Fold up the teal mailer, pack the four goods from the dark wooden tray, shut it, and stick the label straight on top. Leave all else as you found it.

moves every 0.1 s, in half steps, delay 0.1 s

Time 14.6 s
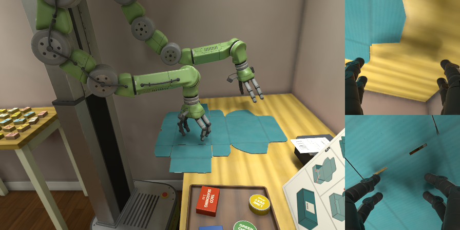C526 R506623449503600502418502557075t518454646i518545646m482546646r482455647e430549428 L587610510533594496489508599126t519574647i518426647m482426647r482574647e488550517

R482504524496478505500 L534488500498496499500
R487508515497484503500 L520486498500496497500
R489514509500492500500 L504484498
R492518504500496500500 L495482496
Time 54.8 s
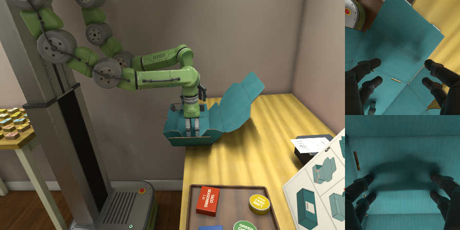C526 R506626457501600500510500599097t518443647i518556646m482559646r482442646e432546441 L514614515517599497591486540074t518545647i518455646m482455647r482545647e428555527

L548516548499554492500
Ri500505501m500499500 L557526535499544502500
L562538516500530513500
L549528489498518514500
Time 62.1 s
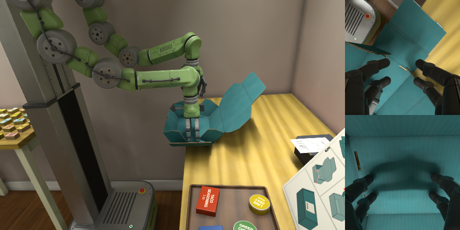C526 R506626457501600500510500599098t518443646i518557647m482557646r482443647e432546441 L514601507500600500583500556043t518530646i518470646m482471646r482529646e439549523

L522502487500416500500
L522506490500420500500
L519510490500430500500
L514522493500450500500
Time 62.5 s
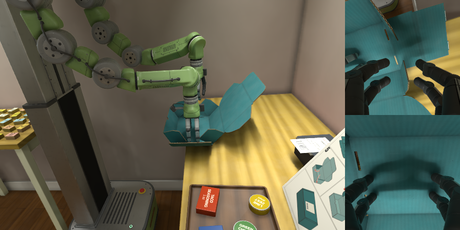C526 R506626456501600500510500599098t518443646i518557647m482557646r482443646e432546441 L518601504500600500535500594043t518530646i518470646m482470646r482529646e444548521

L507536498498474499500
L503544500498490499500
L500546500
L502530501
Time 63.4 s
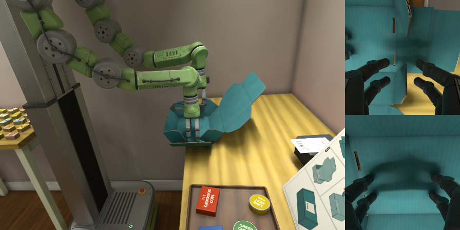C526 R506626457501600500510500599098t518443646i518557646m482557646r482443646e432546441 L520612503500600500511500599043t518530646i518470646m482470647r482529646e445549521

Lm500509500r500491500
Lm500510499r500491499
Lm500510499r500491499
Lm500510498r500491498
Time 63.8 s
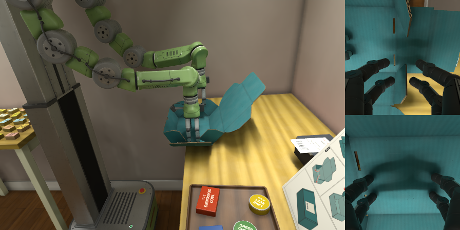C526 R506626457501600500510500599098t518443646i518557646m482557646r482443646e432546441 L520612503500600500511500599043t518530646i518470646m482480646r482520646e445549521

Lm500510498r500491498
Lm500510497r500491498
Lm500508498r500491498
Rr500503502 Lm500507498r500491498
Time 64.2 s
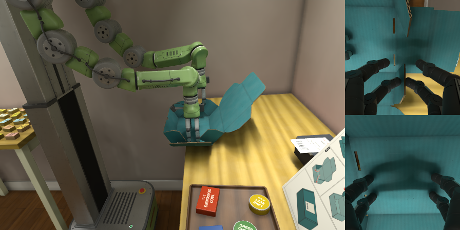C526 R506626457501600500510500599098t518443646i518557646m482557646r482443646e432546441 L520612503500600500511500599043t518530646i518470646m482492644r482510644e445549521

Lm500509497r500491498
Ri500508500 Lm500510497r500491498
Lm500511496r500489496
Rt500503500i500501500m500497500r500504501 L500504500m500512495r500487494
R487528500t500509500i500492500m500491500r500509500 L493508502m500513493
R487524500t500512500i500488500m500488500r500512500 L483510504
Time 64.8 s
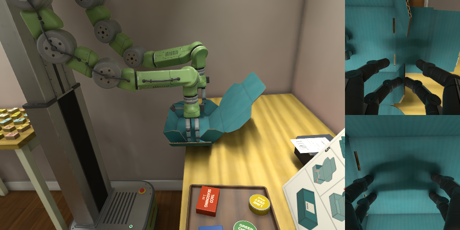C526 R506626457501600500510500599097t518443646i518557646m482557646r482443647e432546441 L520612503500600500511500599044t518530646i518470646m482493645r482508646e445549521

R491512498i500486500m500487500 L481512505
R494496498t500509501i500485501m500486501r500514501 L482514503
R495474496t500506501i500486501m500486501r500514501 L482514500
R498450496t500503500i500487500m500487500r500513500 L479518500
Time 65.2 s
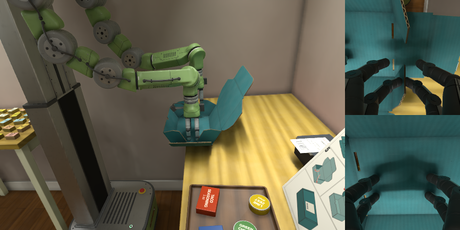C526 R506626457500600500510500599075t518454646i518546646m482546646r482451646e432546441 L517614504501600500511500599044t518530646i518470646m482494644r482508645e441551522

R498428493t500503500i500488500m500488500r500512500 L476522501
R493420486t500505500i500488500m500488500r500512500 L475526502
R490424471t500508500i500495500m500495500r500512500 L480524502
R489436454t500512500i500495500m500495500r500505500 L486518501
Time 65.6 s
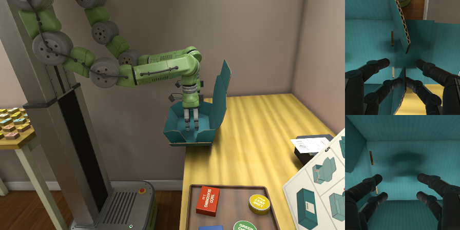C526 R505612455501600500510500599057t518459647i518532646m482532647r482466647e429545440 L512617504501600500511500599044t518530646i518470646m482494644r482509645e437553522

R482456438t500512500i500497500m500497500r500505500 L493512499
R474476426t500505499i500491498m500491498r500509498
R467496428t500513496i500476493m500476493r500524493
R468510439t500502500i500498500m500498500r500502500
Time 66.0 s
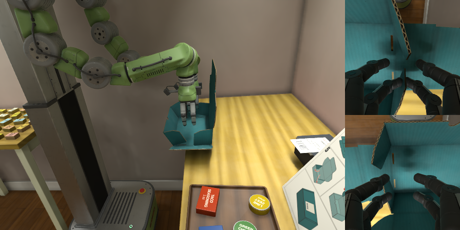C526 R501602443501600500510500599039t518471647i518526646m482526646r482474647e424544435 L511619504501600500511500599044t518530646i518470646m482494644r482509645e435554523

R478528464t500510498i500492498m500492498r500508498
R490540484t500497502i500512504m500513504r500487504
R495548496m500509502r500491502
R500546500
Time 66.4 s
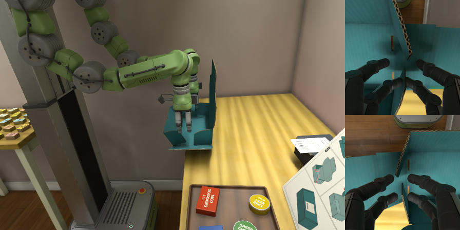C526 R497608434500600500510500600025t518478646i518519645m482519645r482481646e420547433 L511619504501600500511500599044t518530646i518470646m482494644r482509645e435554523

R499528502
Rt500499500i500502500
hold
hold
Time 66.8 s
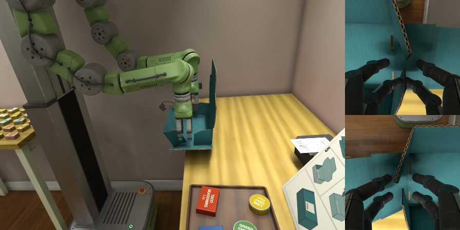C526 R497614434500600500510500599035t518474647i518525647m482525646r482475647e420548433 L511619504501600500511500599044t518530646i518470646m482494644r482509645e435554523

R500500500
hold
Rt500512501i500493501
Rt500514500i500490500
Rt500515499i500490499
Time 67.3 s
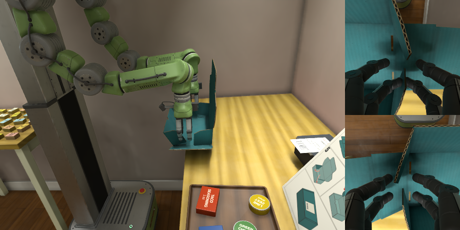C526 R497614434500600500510500599022t518483647i518521647m482526646r482474647e420548433 L511619504501600500511500599044t518530646i518470646m482494644r482509645e435554523

Rt500515497i500489498
Ri500489497
Ri500489497
Rt500503498i500490497
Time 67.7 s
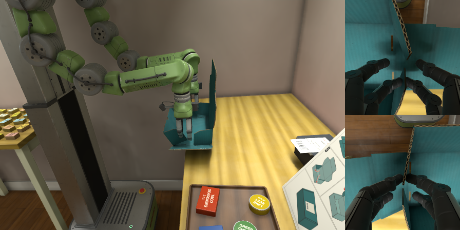C526 R497614434500600500510500599001t518495645i518512646m482526646r482474647e420548433 L511619504501600500511500599044t518530646i518470646m482494644r482509645e435554523

Rt500505497i500489497
Rt500507496
Rt500508495
Rt500510495i500491496
Rt500511495
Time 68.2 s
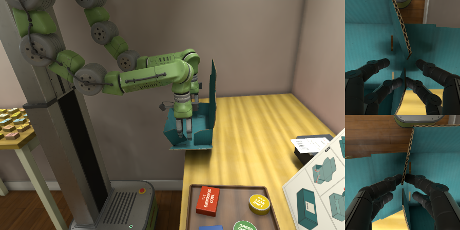C526 R497614434500600500510500599000t518495645i518510646m482526646r482474647e420548433 L511619504501600500511500599044t518530646i518470646m482494644r482509645e435554523

Rt500512495
hold
hold
hold
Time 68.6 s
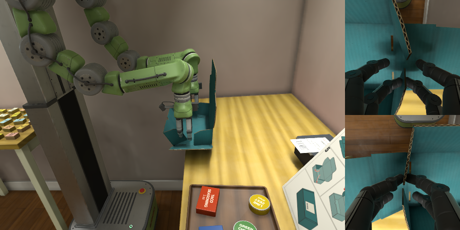C526 R497614434500600500510500599000t518497645i518512646m482526646r482474647e420548433 L511619504501600500511500599044t518530646i518470646m482494644r482509645e435554523

R498498499
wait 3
R508506499 L497504500500498503500
R520514498500498500500 L496504502500496503500
R527516499500496500500
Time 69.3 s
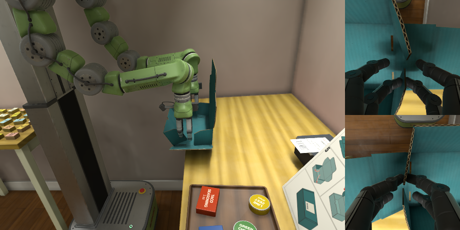C526 R497614434500600500510500599000t518497645i518512646m482526646r482474647e420548433 L511619504501600500511500599044t518530646i518470646m482494644r482509645e436554523

R526516501500496500500 L497506500500496500500
R522516505498492499500 L497504497500490500500
R518514510500488497500 L497504495500486503500
R512508520501478498500 L495504488500474503500
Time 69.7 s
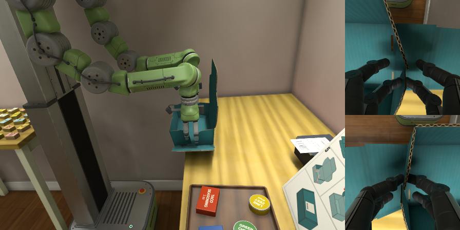C526 R503618434499600500506500600000t518497645i518512646m482526646r482474647e426547433 L511619504501600500506500600044t518530646i518470646m482494644r482509645e435554523

R506504531500470500500 L495504481499462502500
R502502535498464499500 L494504476499454502500m500505499r500492497
R499502533500464497500 L495504475502454501500m500508498r500487494
R500502528501470498500 L495506481502462501500m500509498
